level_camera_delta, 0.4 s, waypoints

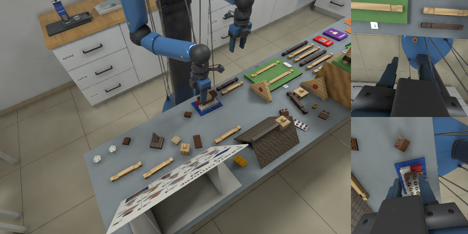R 47 656 599, 0 100 0, -42 0 91, 39. L 253 599 864, 0 100 0, -92 0 -39, 50. Base. Camera 750, -9 80 59, 99 11 0

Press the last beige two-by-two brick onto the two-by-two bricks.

R465491448501534500504 L500500500 B500500500
